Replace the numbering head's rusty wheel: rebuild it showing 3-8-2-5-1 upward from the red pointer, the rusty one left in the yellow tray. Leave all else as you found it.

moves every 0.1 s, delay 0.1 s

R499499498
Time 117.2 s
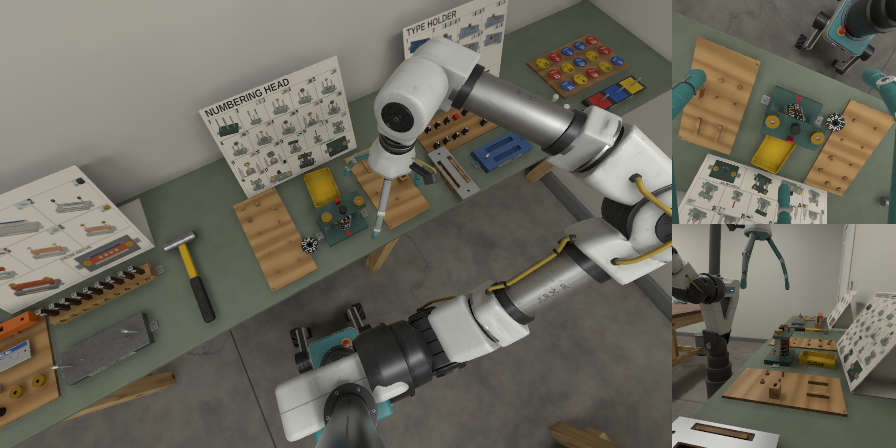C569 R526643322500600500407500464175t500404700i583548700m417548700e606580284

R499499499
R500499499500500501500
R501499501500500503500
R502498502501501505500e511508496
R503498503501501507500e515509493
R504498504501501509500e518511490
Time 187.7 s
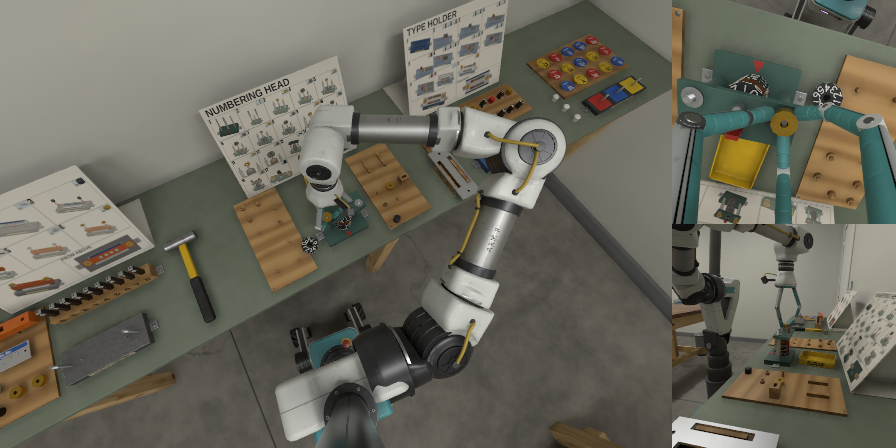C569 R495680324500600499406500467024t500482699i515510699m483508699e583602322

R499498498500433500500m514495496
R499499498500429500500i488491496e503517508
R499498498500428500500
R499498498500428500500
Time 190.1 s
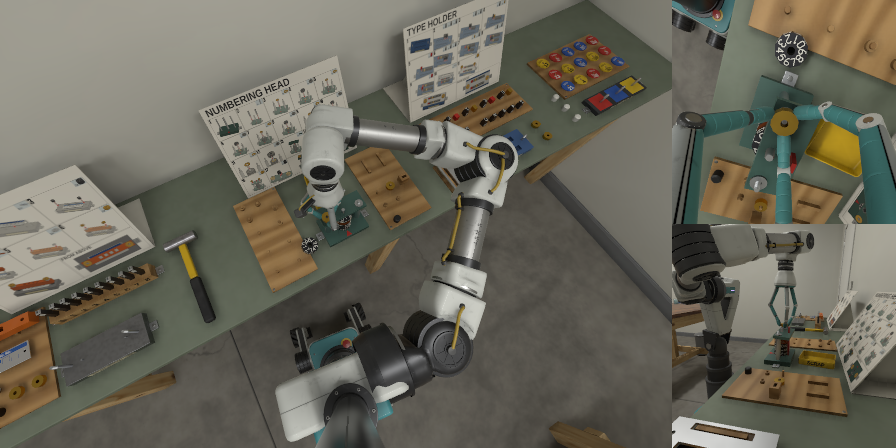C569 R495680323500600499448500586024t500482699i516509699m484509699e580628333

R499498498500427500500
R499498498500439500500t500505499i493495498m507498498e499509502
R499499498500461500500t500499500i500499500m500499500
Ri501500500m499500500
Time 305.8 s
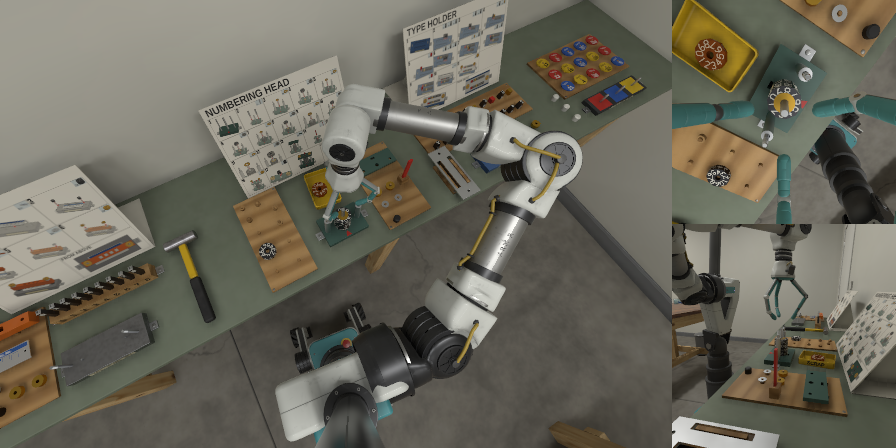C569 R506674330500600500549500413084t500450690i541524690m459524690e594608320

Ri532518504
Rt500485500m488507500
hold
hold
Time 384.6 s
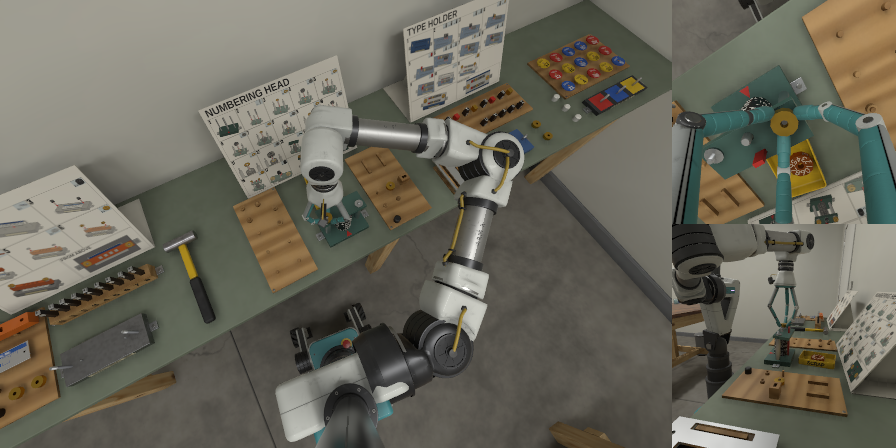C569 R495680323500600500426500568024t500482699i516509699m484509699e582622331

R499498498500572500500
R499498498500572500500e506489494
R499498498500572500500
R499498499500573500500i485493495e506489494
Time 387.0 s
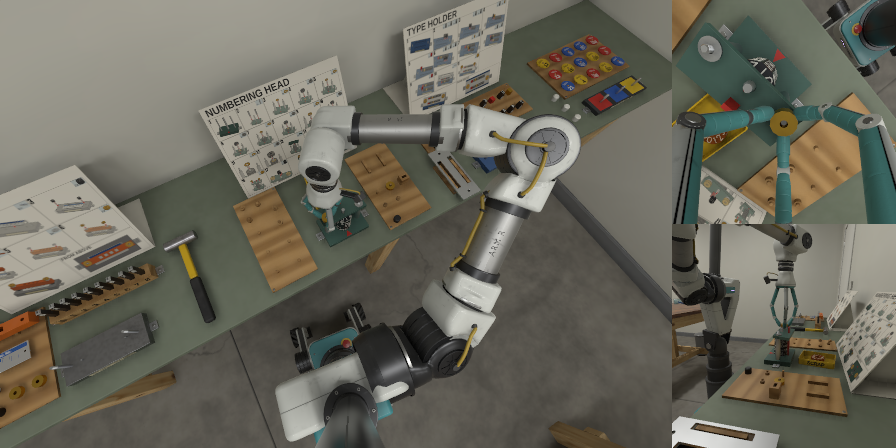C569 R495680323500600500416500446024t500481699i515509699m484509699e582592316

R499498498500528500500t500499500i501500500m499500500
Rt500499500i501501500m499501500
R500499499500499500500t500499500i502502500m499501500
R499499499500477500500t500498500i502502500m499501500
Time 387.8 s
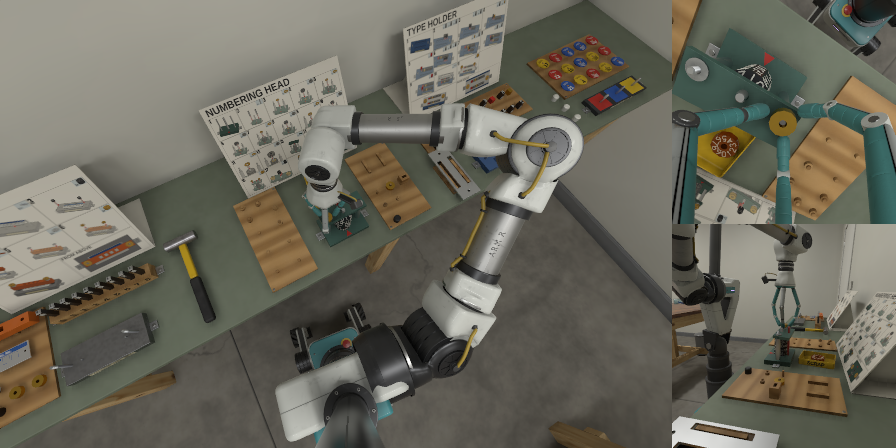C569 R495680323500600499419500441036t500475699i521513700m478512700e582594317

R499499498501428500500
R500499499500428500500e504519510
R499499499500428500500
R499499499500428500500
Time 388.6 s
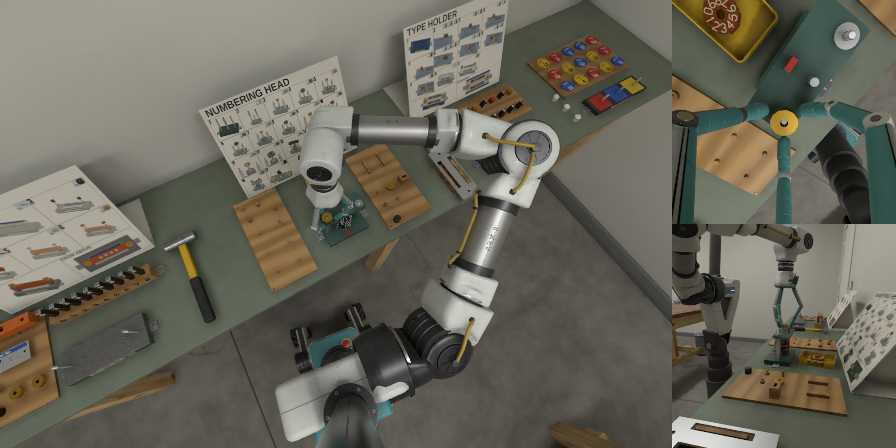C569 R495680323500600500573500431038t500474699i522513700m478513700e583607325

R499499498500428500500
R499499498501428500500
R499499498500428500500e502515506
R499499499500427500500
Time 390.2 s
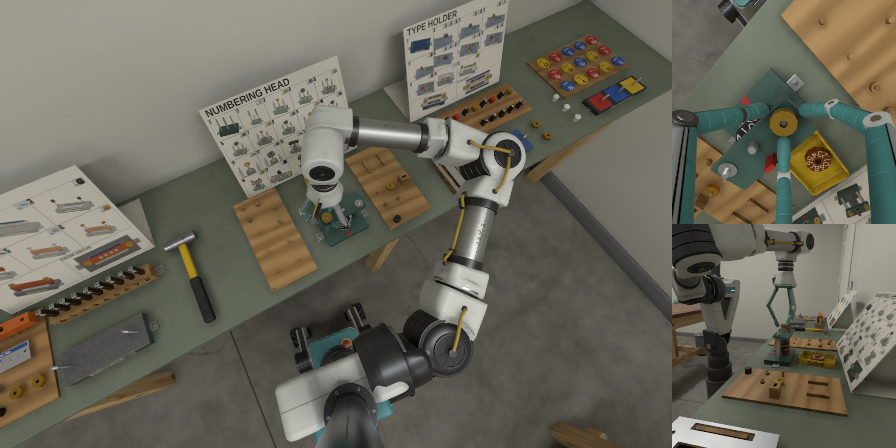C569 R495680324500600500417500556038t500475699i522513700m478512700e581625332

R499499499500472500500t500505500i496498500m505497500
Rt500505500i495498500m505497500
Rt500505500i496498500m501500499
Rt500501500i496497500
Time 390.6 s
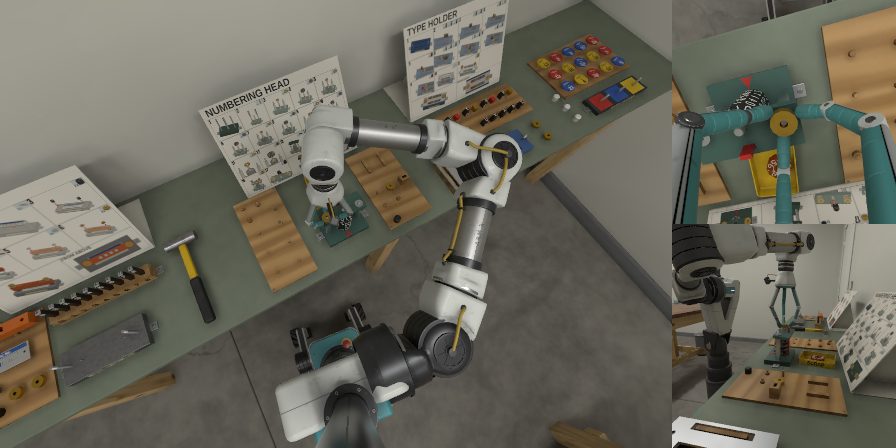C569 R495680323500600499403500525027t500480700i517510700m482510700e581625332

Rt500503499i496497499m507496498
Rt500508497i491495496m513492496
Rt500509497i491495496
R500499498500512499500
R500499498500534499500i491495497m510493497
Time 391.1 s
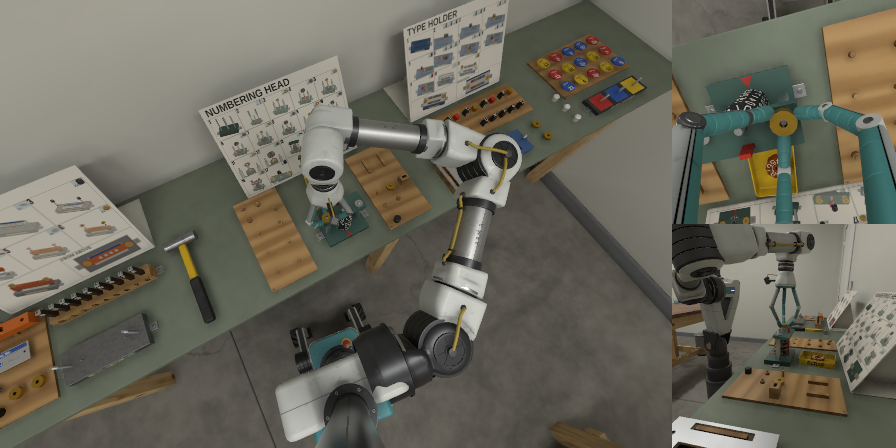C569 R495680323500600499403500525024t500482699i516509699m484510699e581625332

R500498498500554500500m510492497e504492497
R500498498500566500500
R500499498500571500500
R499499498500572500500e506490495
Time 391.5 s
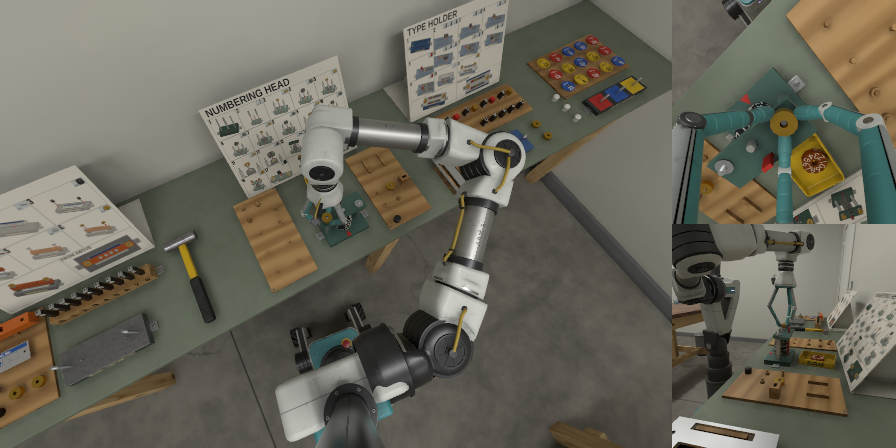C569 R495680323500600499441500581024t500482699i516509699m484510700e582622331

R499499498500573500500i489494496m511490496
R499498498500573500500t500509498i488493496m511489496e506488494
R500499498500573500500
R499499498500572500500t500510497i487492495m513488495e505489494
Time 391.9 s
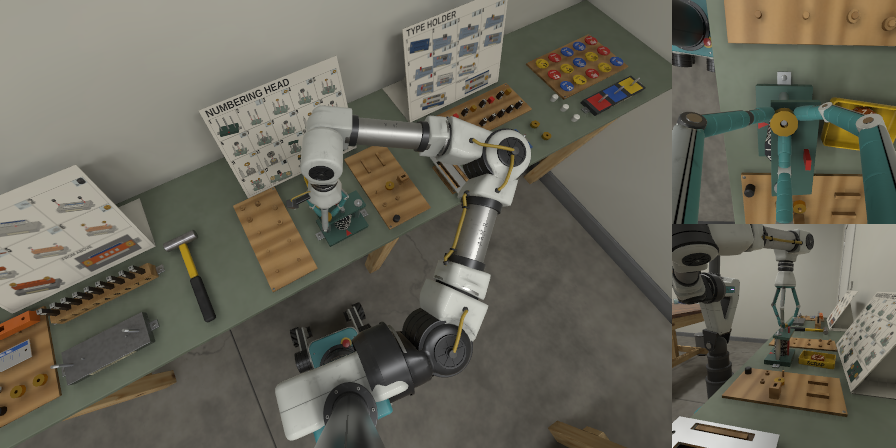C569 R495681324500600500510500599024t500482699i516510699m484510700e582620331

R499499498500572500500i486492495
R499498498500572500500e503486493
R499499498500573500500
R499499498500573500500
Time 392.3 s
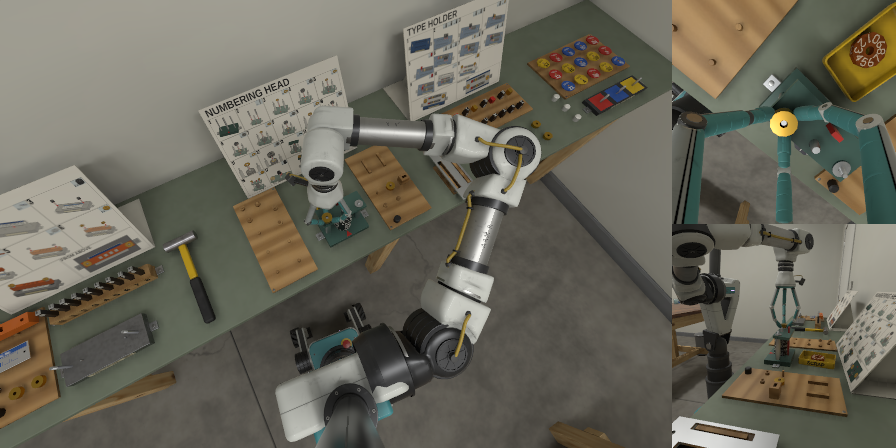C569 R495680323500600500580500560023t500482699i515509699m484509700e583615328

R499499498500573500500e502487493
R499499498500572500500
R499498498500572500500
R499499498500572500500e502488493
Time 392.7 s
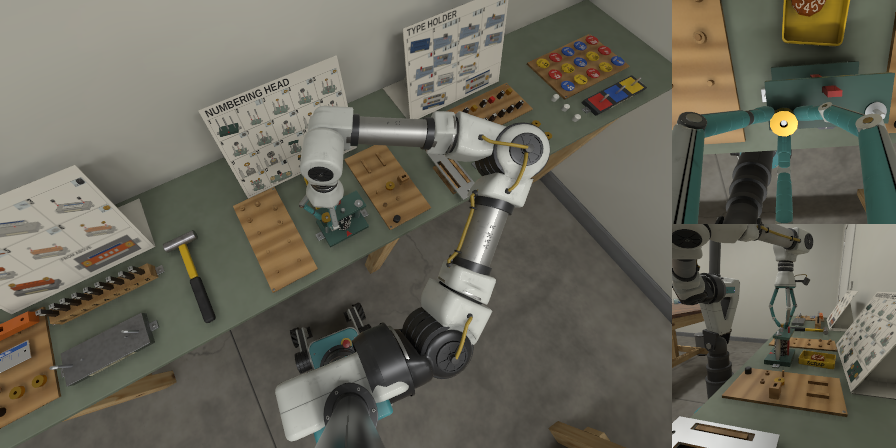C569 R495680323500600500596500471023t500482699i516509699m484509700e583609326

R499499498500573500500
R499498498500573499500t500509497i489493496m510490496e500483491
R499499498500573499500
R499499499500572499500t500510497i488494496
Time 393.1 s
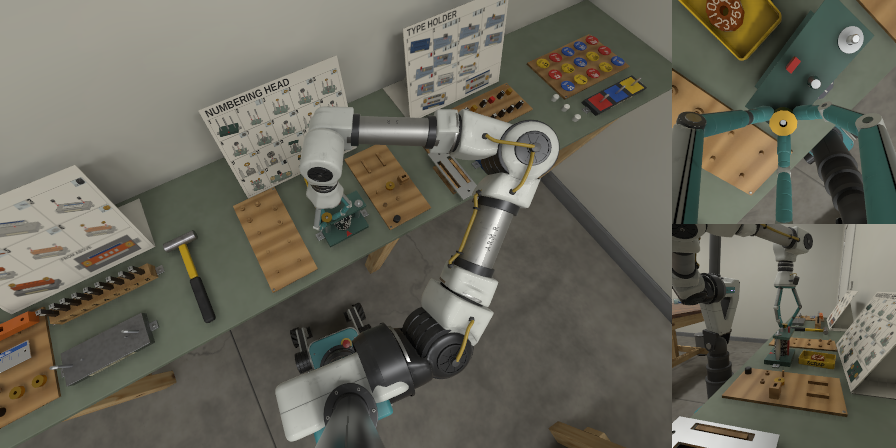C569 R495680323500600500552500415024t500481699i516508699m484509700e583606324

R499499499501572500500
R499499499501572500500e501486491
R499499499500573500500
R499498499500573500500e500482488
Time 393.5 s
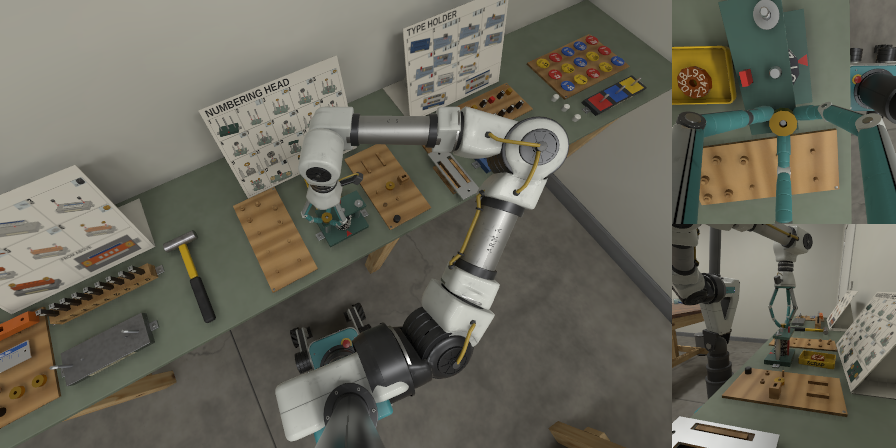C569 R495681323500600500473500404024t500481699i515509699m484509700e583600321

R500499499500573500500
R500499499500572500500
R500499499500560500500t500505498i494497498m505495498e499485489
R500499499500539500500t500499500i501500500m501500500
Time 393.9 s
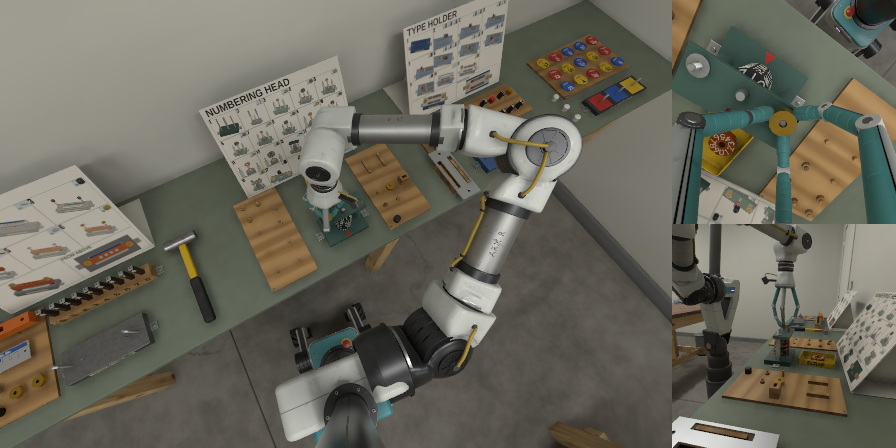C569 R495680323500600500411500455024t500481699i515509699m484509700e582594317

Ri501500500m499500500
Rt500498500i501501500m499500500
R500499499500489500500t500498500i502501500m498500500
R499499499500467500500t500497500i502501500m498500500
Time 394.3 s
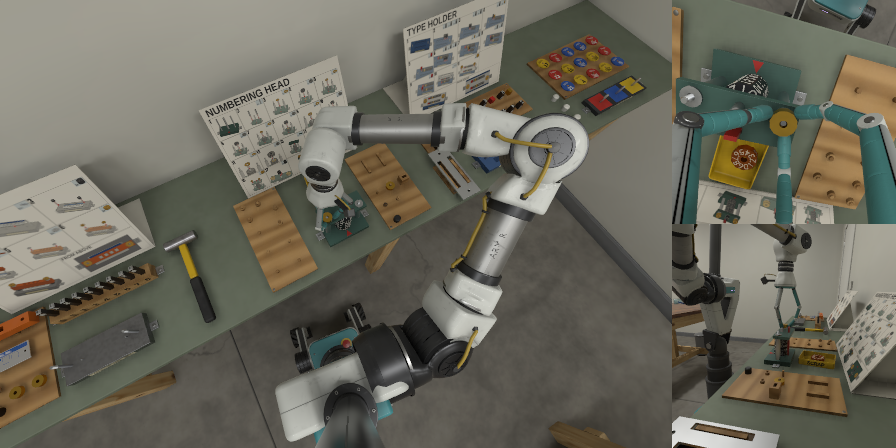C569 R495681324500600500403500477028t500479699i517510699m482511700e582591315

R499499499500448500500t500496500i504502500m495502499
R499499499500438500500i504502500m497502499e504518511
R499499498500434500500
R500498498501433500500i501501500
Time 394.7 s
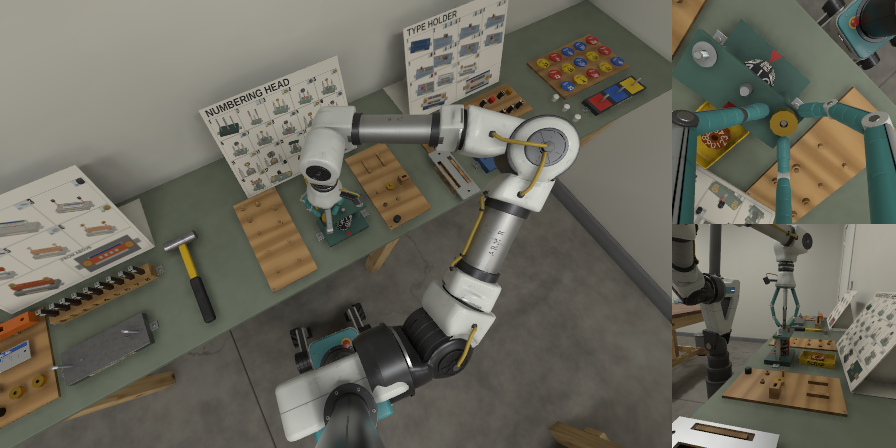C569 R495680323500600499430500429037t500475699i521512700m478512699e583595318

R500499498501433500500
R500499499500433500500e504517509
R499499499500433500500
R499498499500433500500
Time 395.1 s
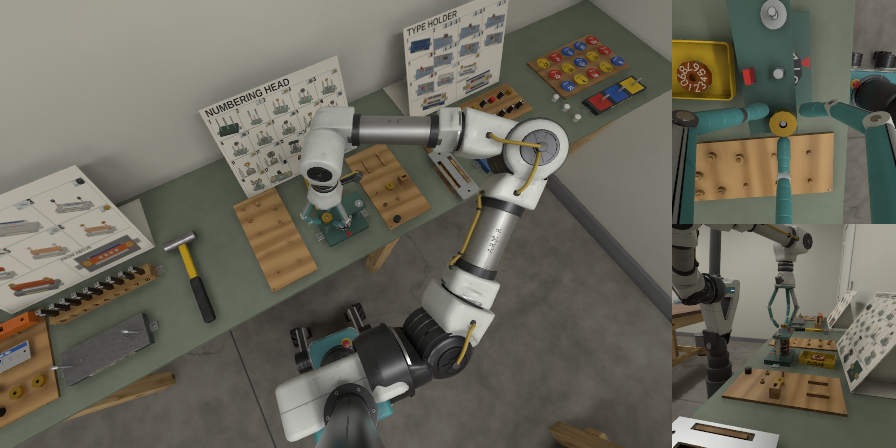C569 R495680323500600500499500400038t500475699i522513700m478512699e583601321

R499499498501432500500
R499499498500432500500e504515507
R499499498500432500500
R499499498500433500500
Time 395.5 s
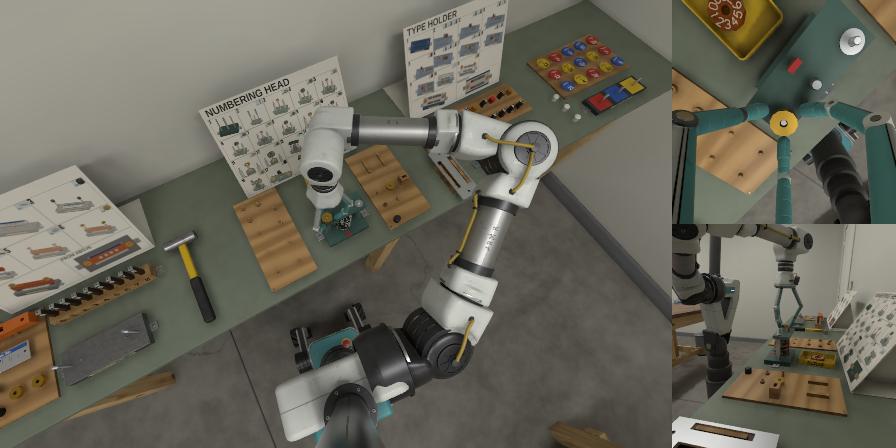C569 R495680323500600500569500428038t500475699i522513700m478512699e583606324

R499499499500433500500
R500499499501433500500e504516506
R500499499501433500500
R500499498500433500500e504512504
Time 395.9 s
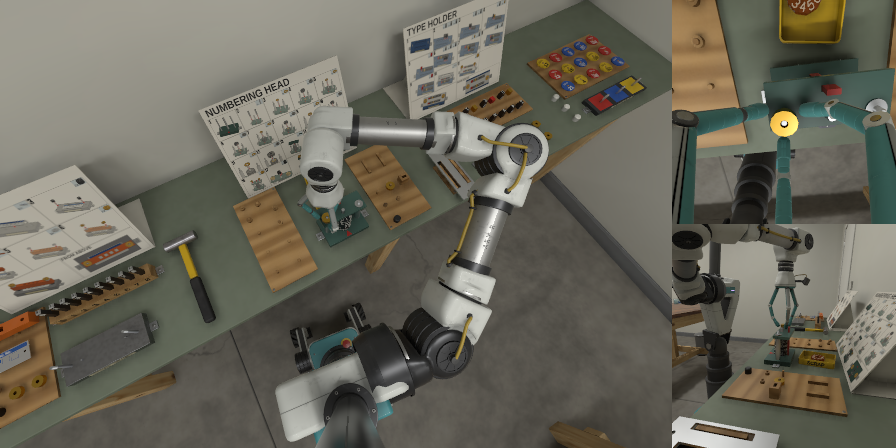C569 R495680323500600500600500497038t500475699i522513700m478512699e583611326

R499499498500433500500
R499499499500432500500
R499499499500432500500
R499499499500432500500e501515505
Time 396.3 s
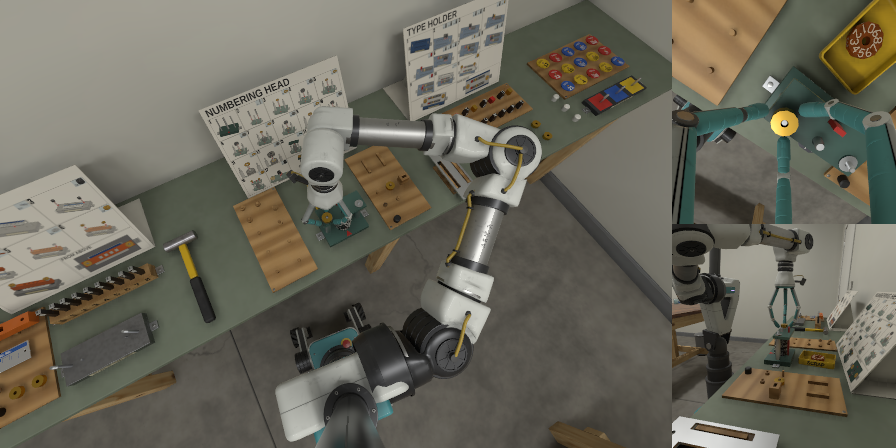C569 R495680323500600500574500567038t500475699i522513700m478512699e583615328

R500499499500433500500
R500499499500433500500e501511503
R500499498500444500500t500504500i496497500m504498500
R499499498500464500500
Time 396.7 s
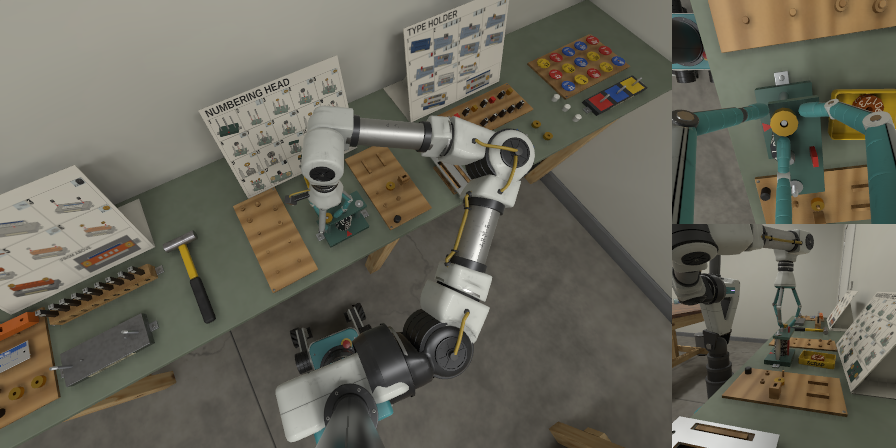C569 R495680323500600500499500600036t500476699i521512700m479512699e583619330

R499499498500483500500t500504500i496497500m504498500
Rt500504500i495498500m504498500
Rt500504500i495498500m504498500
Rt500504500i499500500m500501500
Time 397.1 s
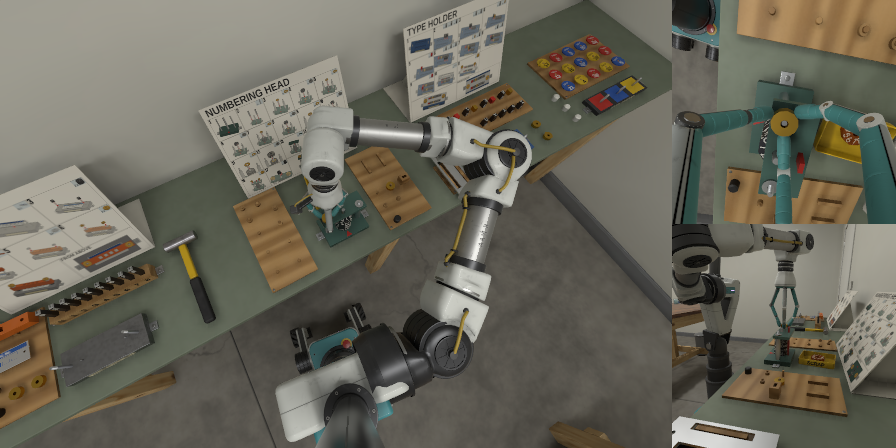C569 R495680323500600499484500599026t500482699i517510700m482510699e583620330

Rt500502499i495497498m504498498
Rt500506498i490494496m510494497
R499499499500504500500t500509497i485491494m515491495
R499499499500523500500t500510497
R499499498500544500500i485492495m514493496e504493496
R499499498500561500500
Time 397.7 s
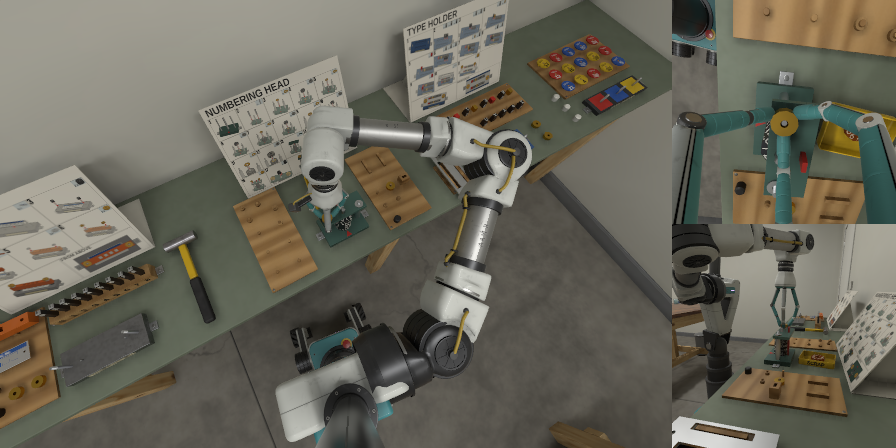C569 R495680323500600499497501600024t500482699i516508699m484509699e582620330

R499498498501569500500
R499499499500571500500m513493495e505489494
R499499499500572500500
R499499499500572500500
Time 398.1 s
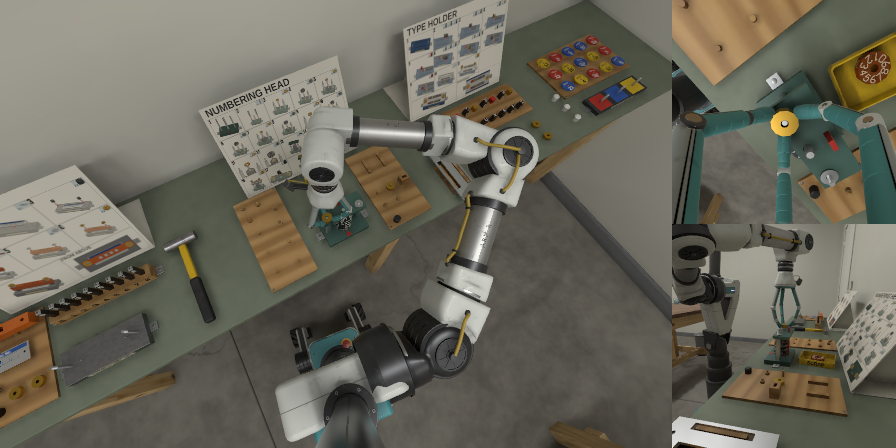C569 R495680323499600500574501567024t500482699i516509699m484509699e583615328

R499499499500572500500e504489494
R499499499500572500500
R500499499500572500500e504486492
R500499499500571499500
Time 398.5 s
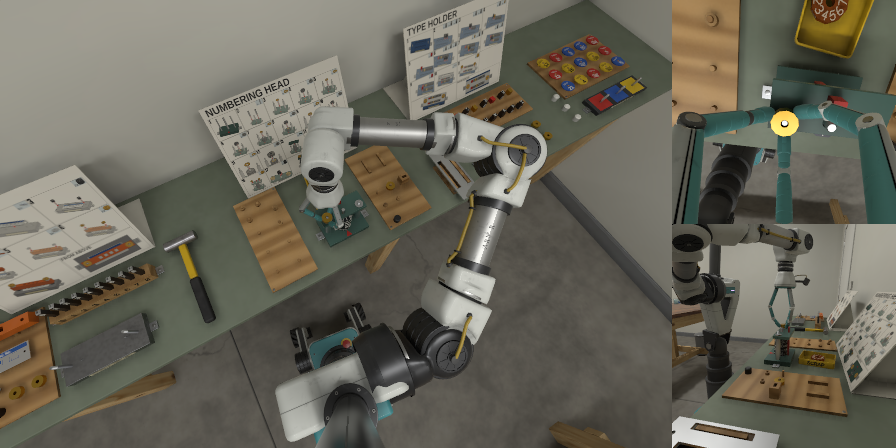C569 R495680323499600500600501491024t500482699i517508699m484509699e584611326

R500499499500571499500i484494494
R500499499500572499500e501486493
R500499498500572500500
R500499498500572500500
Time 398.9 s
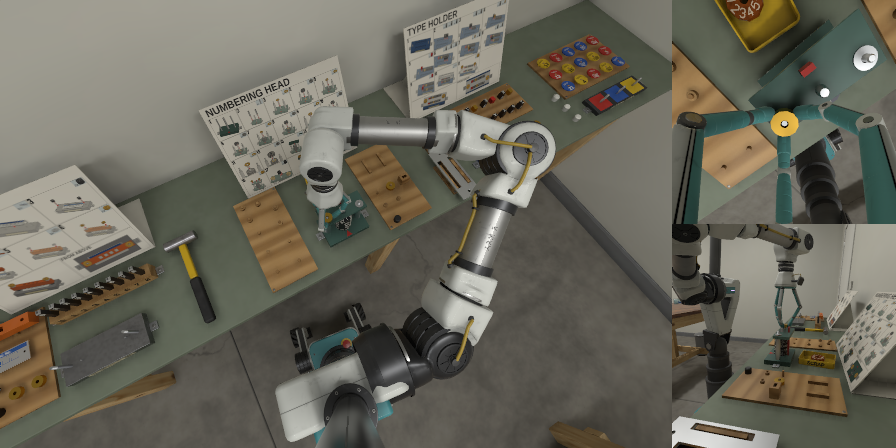C569 R495681324500600500561500421024t500482699i516509699m484509699e584606324

R500499498500572500500e501485491
R500499498500572499500
R500498498500568499500
R500498498500549500500
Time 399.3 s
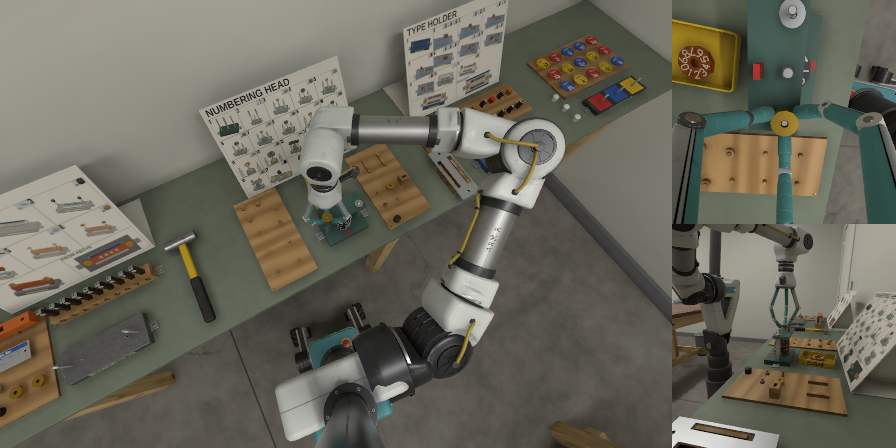C569 R495681324500600500494500400024t500482699i517508699m485510699e583602322

R500498498500527500500i483496495m511491496
hold
Ri483498495m510488495
R498499498i484499496m511487495
